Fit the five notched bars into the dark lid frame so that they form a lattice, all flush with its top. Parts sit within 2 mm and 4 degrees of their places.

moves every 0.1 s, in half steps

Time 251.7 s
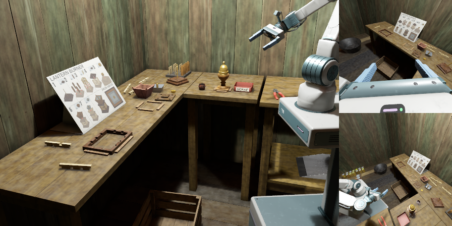C522 R611574657415547476462478590110e694505601

hold
E493510
E475535
E451568
E430598
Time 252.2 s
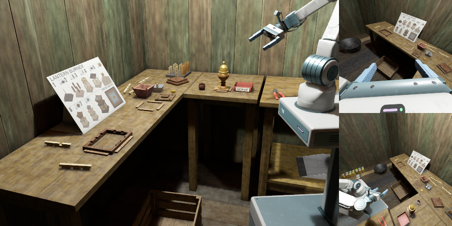C522 R611574657415547476462478590110e694505601

E421611
E426605
E445578
hold
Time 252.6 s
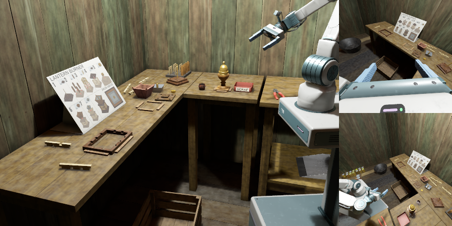C522 R611574657415547476462478590110e694505601

hold
hold
hold
hold
hold
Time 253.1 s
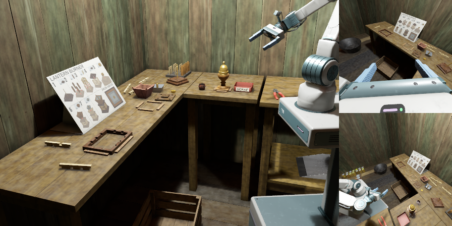C522 R611574657415547476462478590110e694505601

hold
R498498501
R491492502501502502500
R475480505503506503500
R460466508505512506500
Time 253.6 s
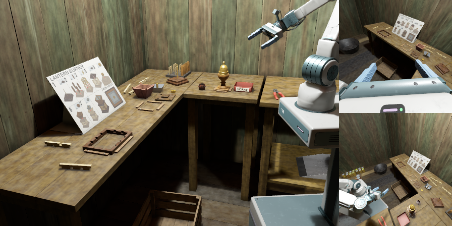C522 R608571658414546479465477591110e694504600

R441452511505516509500
R428442511506520510500e463474472
R415436512505524512500e449470465
R403434509505528512500e443468462
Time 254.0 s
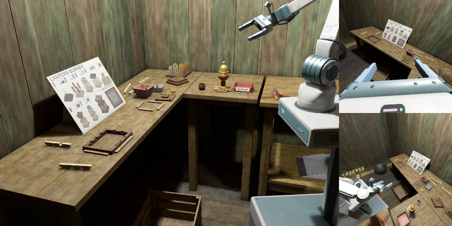C522 R592559660409540494481471594110e686499595

R396438505502532512500e441470458
R395448500498534510500e434472456
R393464494494534508500e427476457
R396480492490536506500e422480458
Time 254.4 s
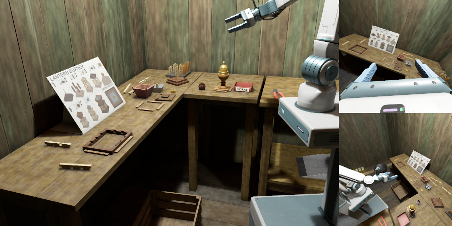C522 R571549660407535515505473596110e672493586

R402502487486538502500e419484461
R412526483483538499500e419488464
R422548480480536496500e419492469
R435566476478534493500
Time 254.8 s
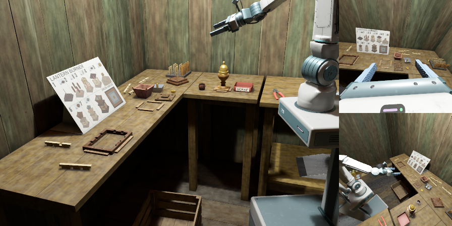C522 R553556657415540534530485594110e655491579

R450578472475532490500
R463584469476532487500e432506479
R474586470477528485500e440506485
R485580473480524486500e450508490
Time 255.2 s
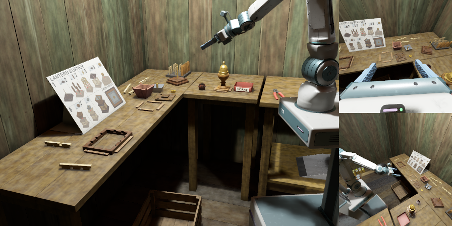C522 R545573651427554543548496587110e640491574

R492568475484520487500e458508491
R497554479487514490500e469506492
R500536484492508494500e480504496
R502518493497504497500e492502499
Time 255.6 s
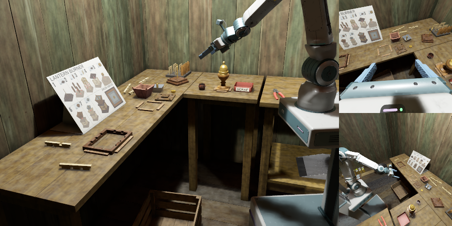C522 R545582647435561544556500583110e633493573

R500504497499502498500e498500501
hold
hold
hold
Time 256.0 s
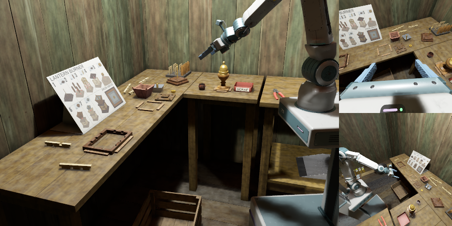C522 R545583647435562544557500582110e633493573

B500500497
R500500500 B500500487
B501500473
R501500502 B502500457
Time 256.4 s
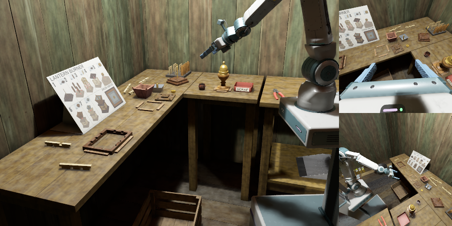C522 R548582653437562547560500580110e633493574

B502500444
R501500501 B502500434
R503500503 B502500428
B503500423
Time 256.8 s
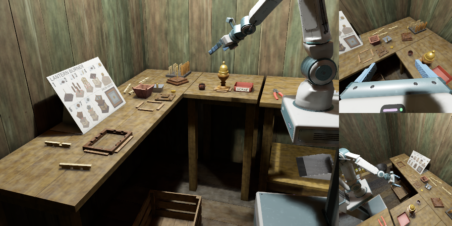C522 R565583674447562558574500567110e633493580

B503500421
B503500421
B503500426
B503500433
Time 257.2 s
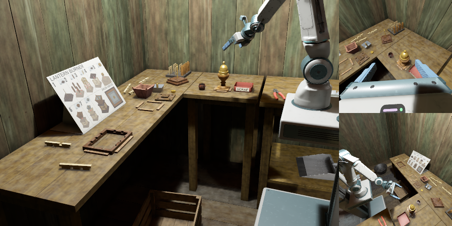C522 R589583695461562568587500550110e635493588

B502500443
B501500454
R498500499 B501500468
B501500483
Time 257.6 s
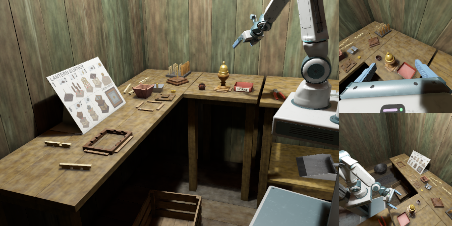C522 R604583703470562573592500539110e638493593

R496500499 B503500497
B511500508
B523500516
B537501524
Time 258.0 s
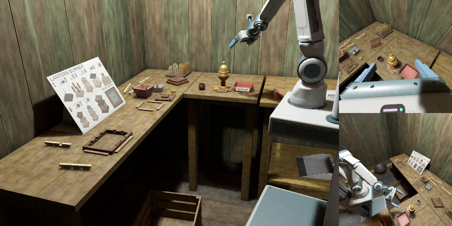C522 R596582705468562572591500541110e634493595

R494502500 B548501531
B557502536
B562502539
B566503542
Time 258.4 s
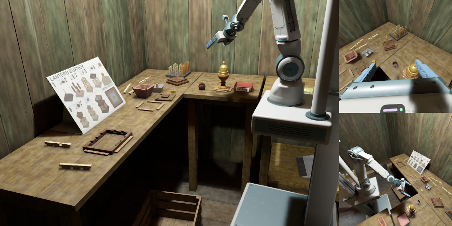C522 R561583708461562568587500550110e612493602

B568503543
B567503542
B563502538
B556502534
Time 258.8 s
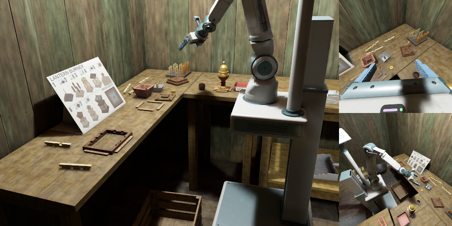C522 R522583707453562563580500560110e584493608

B548501530
B538501524
B526501516
R504498501 B512500508
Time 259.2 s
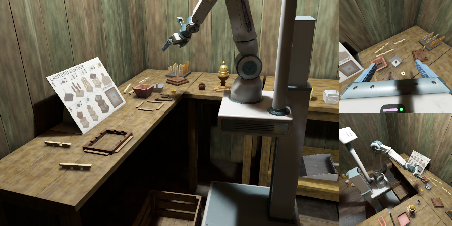C522 R500583705449562560576500565110e567493610

R504498501
hold
hold
hold
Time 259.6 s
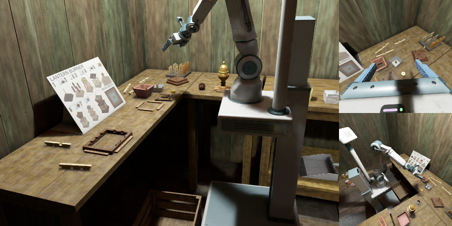C522 R501583705449562560576500565110e567493610

hold
hold
R500506500
R500518500e500518500
R500536500e500536500
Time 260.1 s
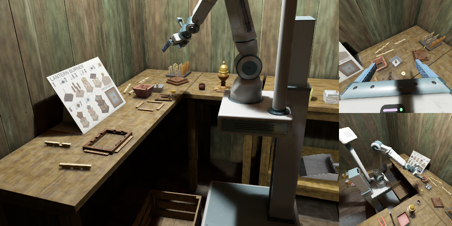C522 R501584705449562560576500565110e566494610

R500550500e496548499
R500554500e488548499
R500550500e493546500
R500542500e502544501
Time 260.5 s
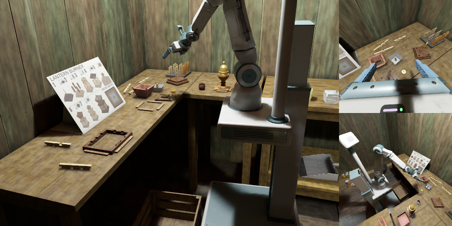C522 R501595705449562560576500565110e565504610

R502540501e503544499
R502542501e502544501
R500540500e504542501
R500528500e516538501
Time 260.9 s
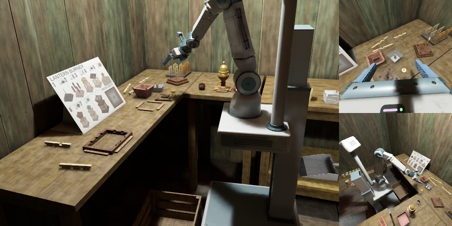C522 R501603705449562560576500565110e565512610

R500512500
hold
R500500500
hold
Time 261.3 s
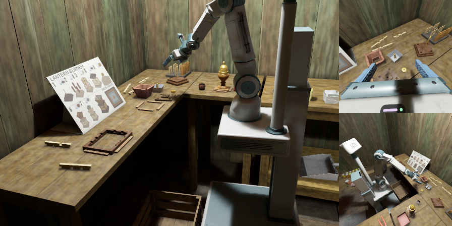C522 R501605705449562560576500565110e567515610

hold
R498500499 B501500499
B507500499
B514500499
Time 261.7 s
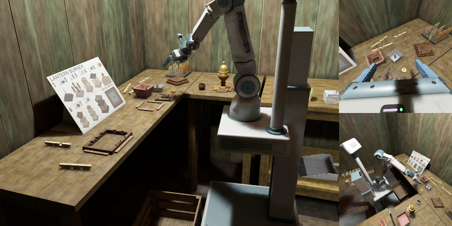C522 R501605705449562560576500565110e566515611

B515500500
hold
hold
hold
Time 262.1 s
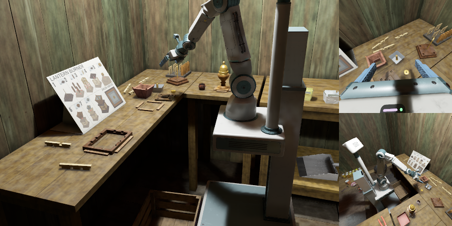C522 R497605706449562560576500565110e562515612

hold
hold
hold
R486510517500502500460
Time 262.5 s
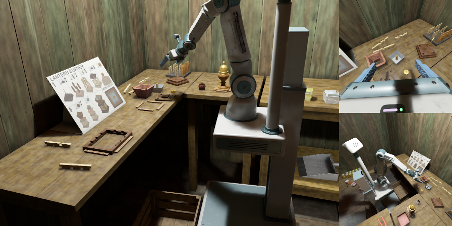C522 R497605706449562560576500565110e562515612

R470522537500504500460
R451538561500508500460
R442544574500508500460
R435552584500510500466
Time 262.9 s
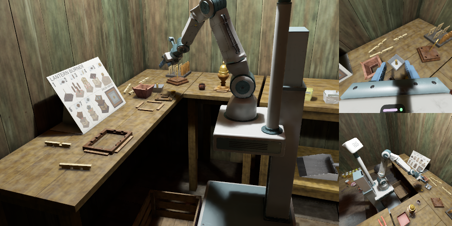C522 R488611717452562562579500562037e546521618

R431554591500512500500
R427556593500512500500
R426554595502512501500
R429554594501512503500
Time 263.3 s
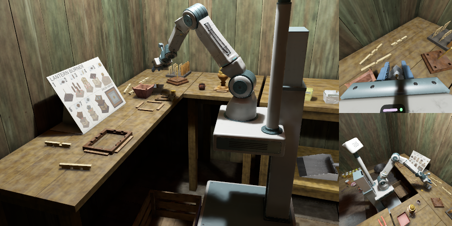C522 R474622736457562566584500555033e528535632

R431554591499512502500
R438550584500512500500
R445544577502510501500
R453536562502508501500
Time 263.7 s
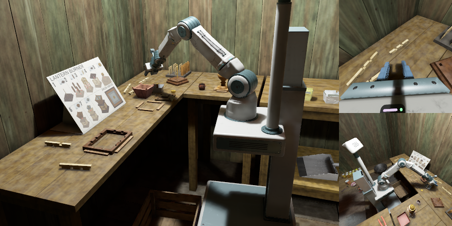C522 R460633753462562569588500548033e523551650

R464530553502508501500
R473524540
R479520527500502500500
R492510516
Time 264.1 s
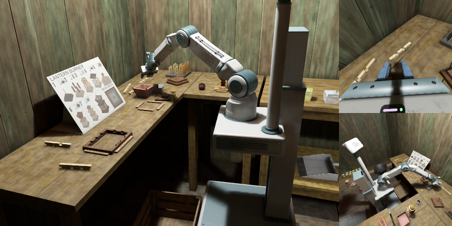C522 R454639762465562570590500545033e522561660

hold
hold
hold
hold
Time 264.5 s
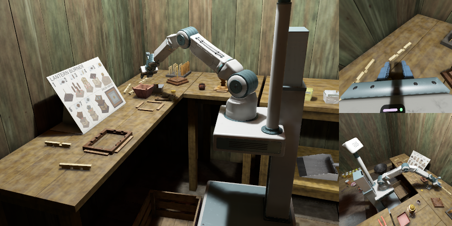C522 R454639763465562570590500544033e522562661

hold
R490498518500500500540
R482498536500500500540
R481500550500502500538
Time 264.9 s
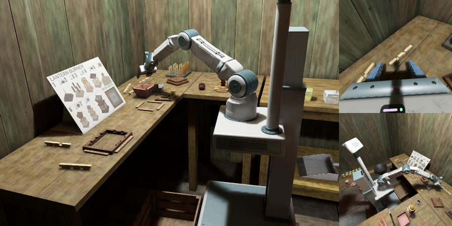C522 R452639768465562570590500544076e524565665

R478500550
R476502549
R481510550
R487524537
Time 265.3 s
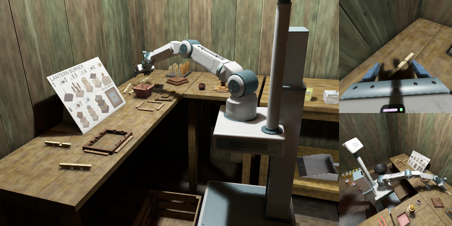C522 R447640778466562571590499544089e526579674

R491538523
R496536509
R498528503
R500514500
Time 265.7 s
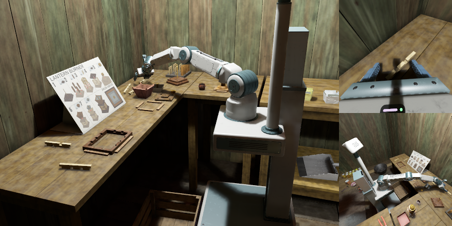C522 R447647780466562571590499544089e525588676

hold
hold
hold
hold
R499510497499500502500
